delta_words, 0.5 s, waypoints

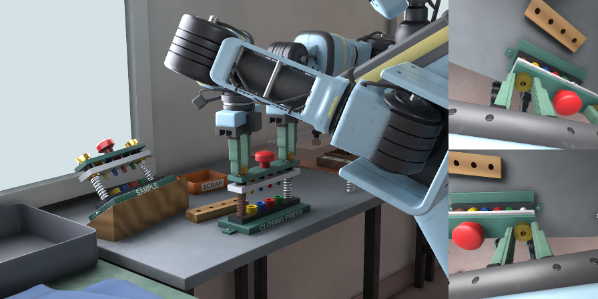R 132 383 1575, 0 100 -1, 52 1 86, 27. L 26 382 1461, 1 100 1, 50 -1 86, 27. Base. Camera 518, 0 23 97, 100 2 0

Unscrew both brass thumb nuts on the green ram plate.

R down 1 ccw 40 tipleft 1 close 27 L left 1 tipnear 1 ccw 41 close 27 B500500500
